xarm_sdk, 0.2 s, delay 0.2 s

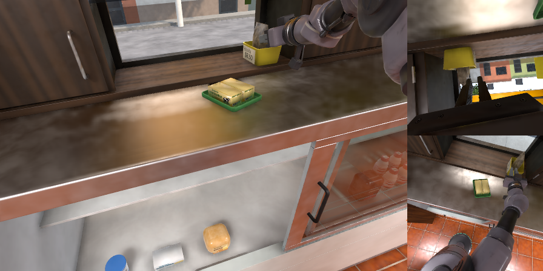R 365 -723 1361, 66 -71 -26, 71 70 -11, 15. Camera 173 43 1525, 42 -70 -58, -88 -47 -6
arm.set_servo_cartesian([365.1, -723.3, 1360.6, -156.6, 73.4, 157.3])
arm.set_gripper_position(113)

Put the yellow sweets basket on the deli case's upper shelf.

arm.set_servo_cartesian([402.7, -757.2, 1345.7, -155.8, 74.6, 158.2])
